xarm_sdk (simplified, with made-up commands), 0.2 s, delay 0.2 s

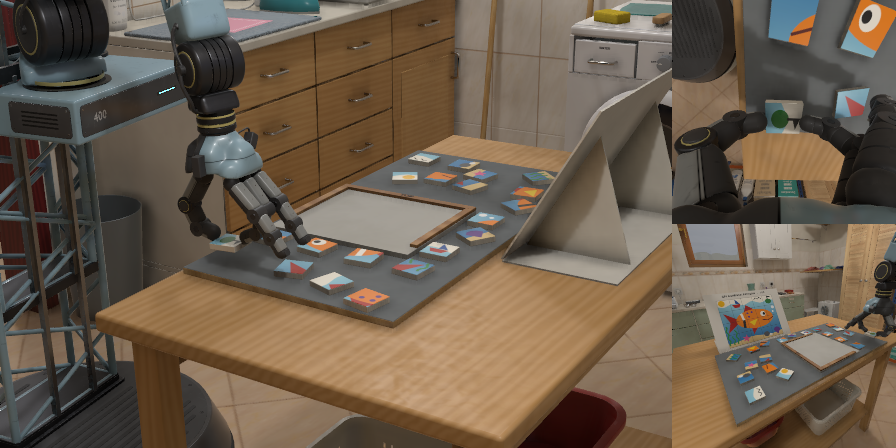R 522 -193 53, 6 0 -100, 100 -5 6, 39, tips 0 -33 158, 30 114 165, 0 30 160, -30 114 165. Camera 1407 -1544 667, -43 83 -35, 89 45 -3
arm.set_servo_cartesian([522.3, -193.3, 52.7, 176.4, -0.2, 87.4])
arm.set_gripper_position(220)
arm.move_thumb(0.0, -33.1, 158.2)
arm.move_index(30.3, 114.2, 165.4)
arm.move_middle(0.0, 29.6, 160.2)
arm.move_ring(-30.3, 114.2, 165.4)

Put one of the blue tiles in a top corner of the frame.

arm.set_servo_cartesian([583.1, -111.2, 56.4, 176.8, -0.1, 109.5])
arm.set_gripper_position(198)
arm.move_thumb(0.0, -32.0, 157.6)
arm.move_index(30.3, 114.4, 165.3)
arm.move_middle(0.0, 26.8, 159.4)
arm.move_ring(-30.3, 114.4, 165.3)
